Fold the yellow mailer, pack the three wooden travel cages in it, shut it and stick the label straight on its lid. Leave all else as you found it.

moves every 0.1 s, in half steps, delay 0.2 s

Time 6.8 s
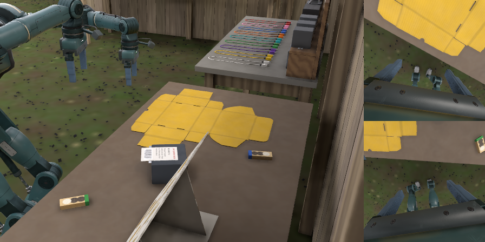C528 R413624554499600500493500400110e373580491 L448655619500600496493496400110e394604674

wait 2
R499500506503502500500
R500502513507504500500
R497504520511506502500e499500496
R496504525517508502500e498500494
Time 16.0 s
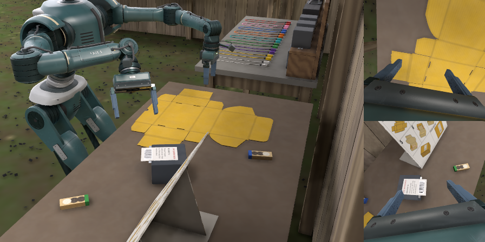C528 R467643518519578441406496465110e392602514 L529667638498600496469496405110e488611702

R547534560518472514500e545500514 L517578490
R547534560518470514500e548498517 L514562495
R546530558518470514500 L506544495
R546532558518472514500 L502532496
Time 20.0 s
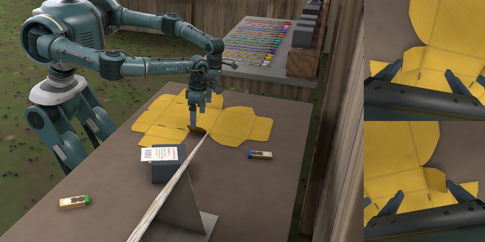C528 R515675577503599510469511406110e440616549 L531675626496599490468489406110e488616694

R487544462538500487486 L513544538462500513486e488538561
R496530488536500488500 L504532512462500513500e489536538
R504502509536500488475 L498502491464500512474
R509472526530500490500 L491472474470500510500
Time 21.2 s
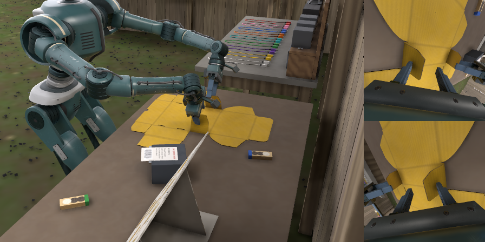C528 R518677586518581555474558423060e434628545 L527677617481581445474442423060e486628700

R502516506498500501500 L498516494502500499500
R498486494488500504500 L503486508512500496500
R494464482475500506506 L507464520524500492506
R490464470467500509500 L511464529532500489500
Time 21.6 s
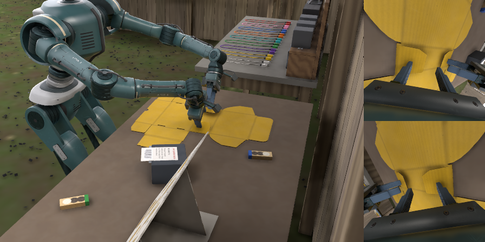C528 R519683589518582554474557422059e436628547 L526683614481582446473443422060e485628698

R488480464464500512515 L511480534534500489514e512452489
R489494466467500512500 L512494533534500489500
R484498472468500511521 L504498532532500489521
R449504488472502509500 L463504537530500490500
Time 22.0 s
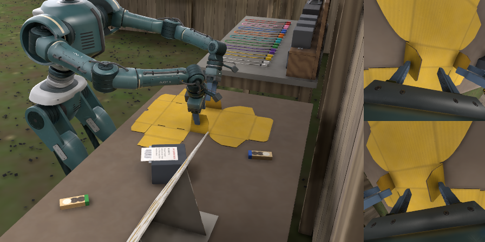C528 R517677583511594533471535411078e438620547 L529677620488594467470465411078e487619696

R410508507474500509517e466484451 L423508547526500491517
R388512511480500507500e452488439 L403512557520500493500
R386512510486500505504e449490441 L404512562515500496504
R385514506491500504500 L406512565510500500500
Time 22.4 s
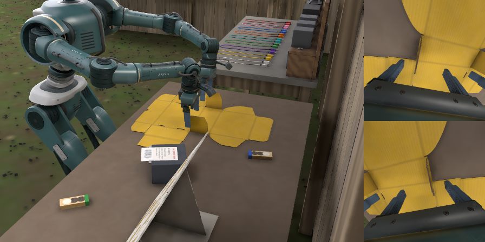C528 R504678581505599513469514406103e433616539 L519678629496599486468486406103e488616706

R385512503494500505503 L407512566507500500503
R386518505495500504500 L406518565504500499500
R392524508497500502500 L409524558504500499500e481500562
R410528512 L421528544
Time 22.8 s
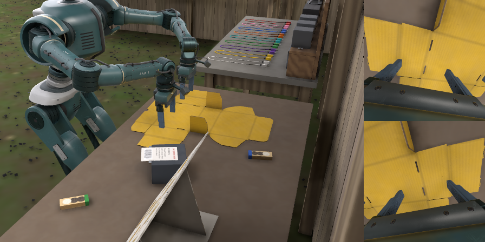C528 R482680582503600507468507405110e424616531 L501680641498600493468493406110e486616718

R434530515 L439530528
R466532511 L464532512
R489528506 L488528501
R500522503 L498522497
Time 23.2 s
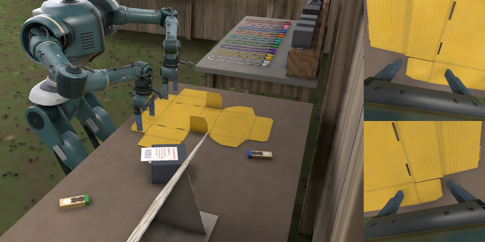C528 R463686585502600505468505405110e415619525 L485686651499600495468495405110e482617728

R502514503 L500514497
R501510502 L500508500
hold
hold
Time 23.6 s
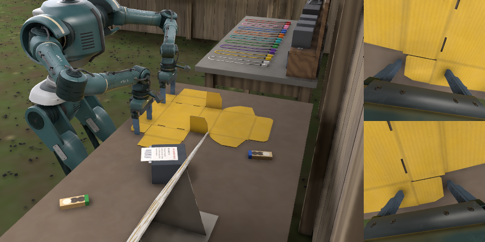C528 R462690585501600504468504405110e415621525 L483690651499600495468495405110e482619727

R504506512 L496504491
R507502522e513496508 L491502484500500503500
R507502527e514498509 L491502482
R505502516503500498500 L497500490498500501500
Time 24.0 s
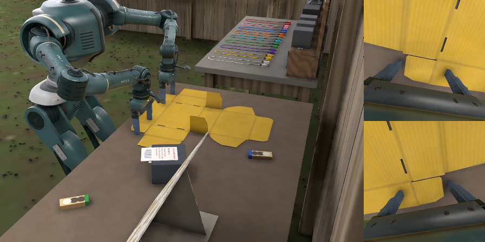C528 R462690586501600503468503405110e417621526 L483690650499600496468496405110e483619725

R503500510500500500500 L497498492502500499500
R502496509497500502500 L497496492506500498500
R502494509492500503500 L497492492508500497500
R502490509488498504500 L497488492510500497500
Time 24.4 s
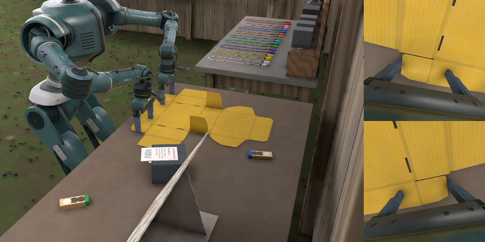C528 R462690588500600501468501405110e419620528 L482690649499600500468499405110e483619723

R503482510490498503500 L497480490509502498500
R505472514496500501500 L496472485504502499500
R508460521506500498500 L493460478496500501500
R509452528514500495500 L490452470485500504500
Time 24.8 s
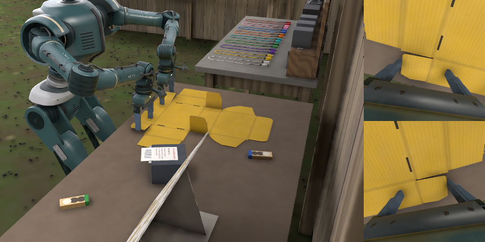C528 R462687588497600492468492405110e424618531 L482687649501600508468508406110e485617718

R512448536526498491500 L488448464473502507500
R511452532536498488500 L489452468464502512500
R500474500540498487500 L501474502460500513500
R489504461540500487500 L514502539460500513500e451510611
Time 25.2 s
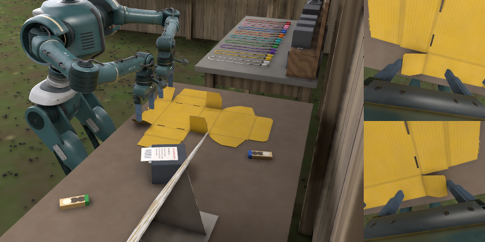C528 R464677593501600503468503405110e421616528 L480677644499600498468497405110e484615722

R483530450538500487500 L520530550461500511500e441516609
R487544462538500487486 L513544538464500512486
R497532490536500488500 L504532512464500512500
R506504511534500489474 L498502491464500512474
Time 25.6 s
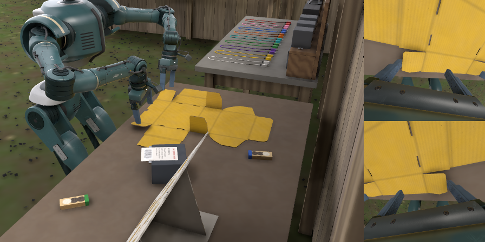C528 R462679587510595531470532410110e400620518 L482679651489595470470468410110e474618742

R508472524529500489500 L494472475469500508500
R511458532523500491478 L491458467476500508478
R515466546514500495500 L484466452486500505500
R520484560506500498486e545504514 L481484442494500502486
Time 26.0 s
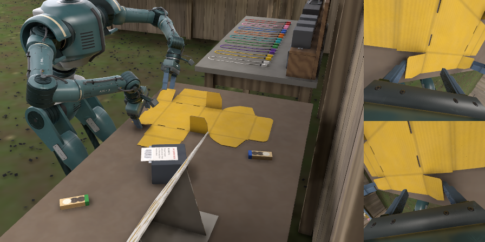C528 R463678589518584551473554420078e394622516 L482678648482584448473445421078e469620748

R521504559 L480506440
R518520551 L482522446500500500500e528510457
R514536542 L485536456e521512462
R509542533 L489540468e512522469
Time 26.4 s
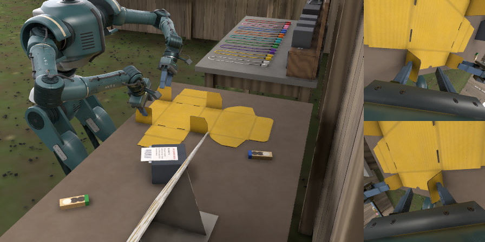C528 R467676601519582555474558423060e403624520 L478676637481581445474442423060e475623739

R507532520 L492534483e504520482
R503514508498500501500 L498514494502500499500
R498486494488500504500 L502486506512500496500
R493466480476500508506 L506464518524500492506
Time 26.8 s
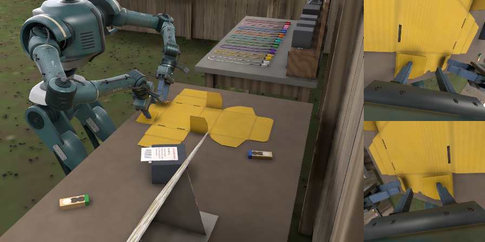C528 R469683606518582555474558423060e407627523 L476682631481582445474442423060e477626735

R490466470468500511500 L509466528533500491500
R488480464467500512514 L511480534534500489514
R489492466466500511500 L512492533534500489500
R495498466467500509518 L517498530532500489518
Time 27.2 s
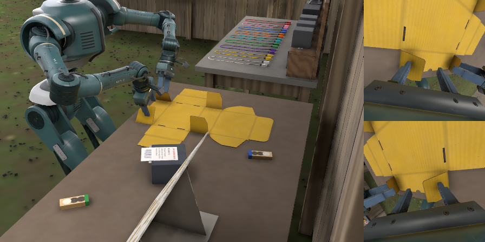C528 R467677602513591539471541414070e412620523 L477677635486591461471459414070e480619731

R527504460473500510500 L546504518528500491500
R558508444477500509516 L579508509522500493516
R564510428482500506500 L593512518518500494500
R550510416485500504506e506486501 L589512539515500494506e502488496
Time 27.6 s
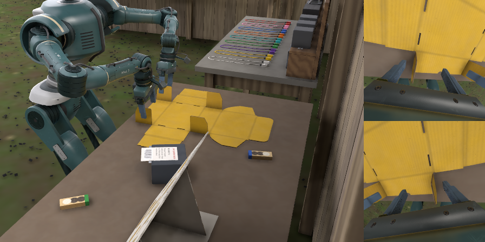C528 R470677593506598519469519407096e419617527 L485677641493598482469481407096e484615724

R531510407488500504500e490486490 L580510558512500496500e497486512
R516510404492500503503 L573510568508500497503
R507516402494500502500 L565516574506500498500
R504522408493500500500 L558522574506500498500
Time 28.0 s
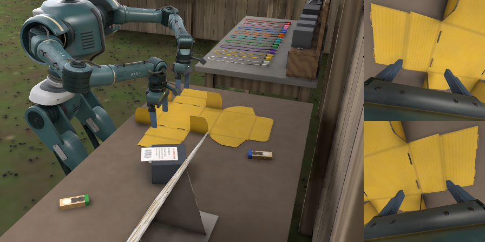C528 R479679575502600508469509405110e417615525 L503679649496600492468491406110e483614726

R501532424 L545530561
R498536447 L529536543
R497536475 L513536520
R501530494 L504530505
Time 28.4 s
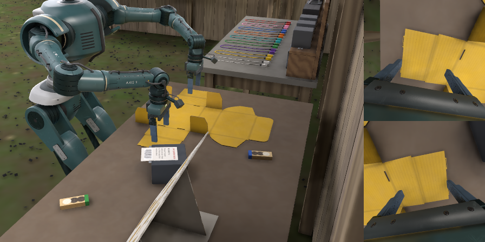C528 R480685558502600505469505405110e412617522 L514684663497600495468494405110e481616731

R502522503 L500522497
R502514503 L499514496
hold
L499508498500500500500
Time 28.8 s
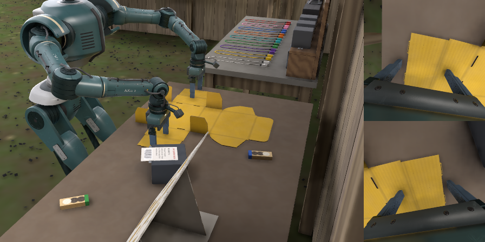C528 R480690556502600505469505405110e412618523 L515690665498600495468495405110e481617731

R501508502503500500500
hold
hold
R505506514 L496506485
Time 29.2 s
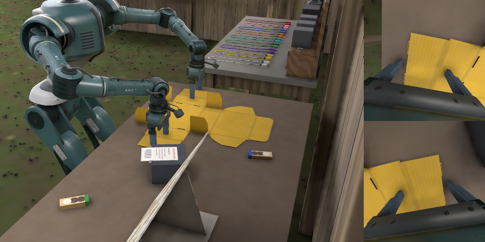C528 R480690556501600504468504405110e413618523 L515690665498600497468496405110e481617730

R508504524 L494504475496500501500
R509504526 L494502472
R506502518 L496502481496500501500
R503500510500500500500e507492502 L496500488500500500500e504492492
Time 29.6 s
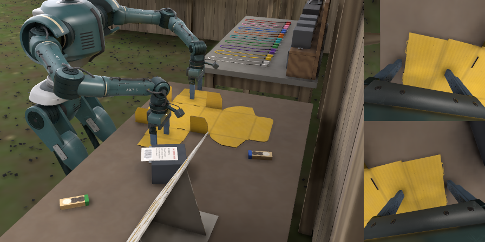C528 R480690558501600503468503405110e414619524 L515690662499600497468497405110e481618729

R503498510496500501500 L497498490504500499500
R503492510490500503500 L497492490510502497500
R504486512485500504500 L496486488515502494500
R505476516479498506500 L492474483520500493500
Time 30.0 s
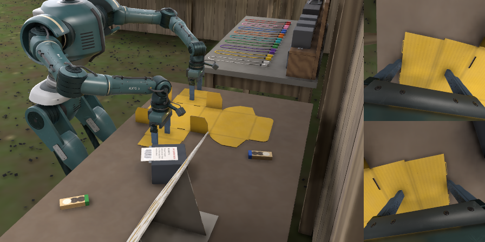C528 R481690558500600499468499405110e417617525 L515690662500600501469501405110e483616726

R508464524476498508500 L489462476522500493500
R510454537480500507500 L487454462518502494500
R515452551490500503500 L483452450510502497500
R521454564506498498500 L478454437496500501500
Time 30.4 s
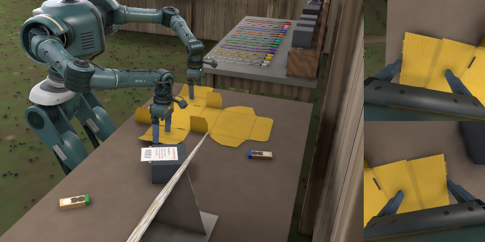C528 R481685560495599484468483407110e422614529 L514685661505599516469517406110e485613720

R524458572521498494500 L475458429480500507500
R524468577533498491500 L474468425468502511500
R521478564536500488500e492502493 L478476437464502512500e499502508
R503484510533500488500e462502466 L497482490466502511500e488502551
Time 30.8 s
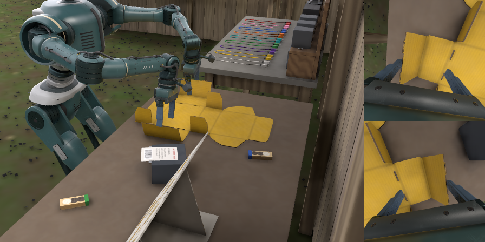C528 R485673572495599486468485406110e429611534 L510674648505599515469515406110e487610712

R483486450528500491500 L517484550472500509500e477506587
R472494419524500492500 L528492584476500508500e468508598
R472498419520500493500 L526498583482500506500e468504584
R483472453508500497500 L516474548
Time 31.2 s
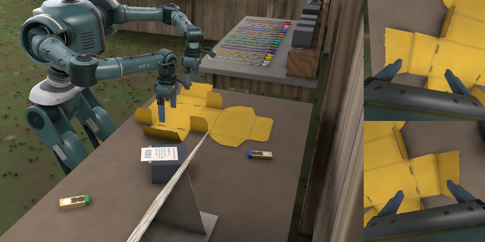C528 R485670570502600507468508406110e417612525 L511670650497600493468492406110e483611726

R498444497498496501497 L499444508503500500493
R515444546494484499500 L479448488
R524468579496472498497 L463476487504500502485
R530482597498464497500e566490545 L454492489
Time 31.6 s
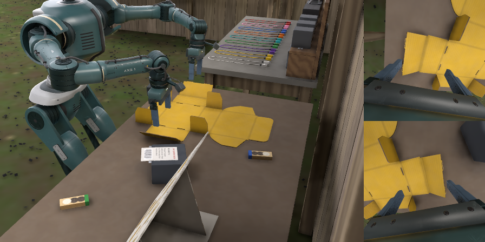C528 R482663564504599512471513405107e415609523 L513663658496599488468488406106e481608731

R531482599499462496497e563486548 L452492489501500502492
R526486593499464496500 L452492489500500503500
R525490584499464496500 L452492489501500504491
R522498571501464492500 L453492487501500504500
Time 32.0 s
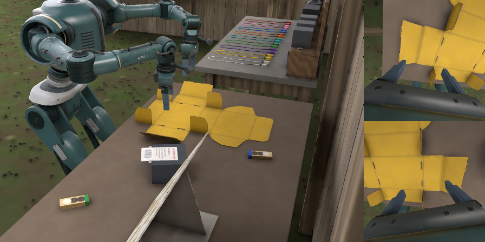C528 R488658584504599512496512401101e428607533 L503660655495599490468489406087e481607732

R520506557503464490500 L453494487501500504488
R516512545506464491500 L452498489501502504500
R514516539506464491497 L451502491499502506482
R512520536506464491500 L451504494499500506500
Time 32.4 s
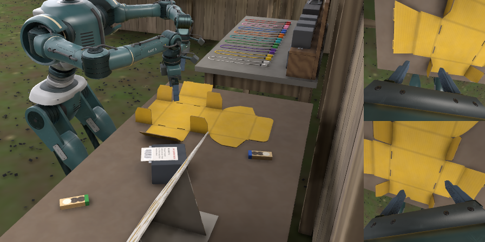C528 R493658598506599514523512403101e434609540 L493659653492599490469488406066e481607732

R512520536506466491496 L451508494499500506476
R513518538506466491500 L451512494499502508500e500500503
R513518535506464491500e513508518 L453516497497502510475
R512522533506464491500 L456520498498500507500
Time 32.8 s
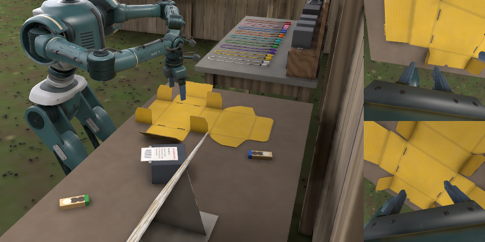C528 R495662606508598520548514413096e437612544 L482660652488599490468486406038e481608732

R512526533504466489500 L456526498498500507482
R513532530503466488500 L459528498498502507500
R511538529503466488500 L463532500498502507491
R509544526503466488500 L470538500498500507500
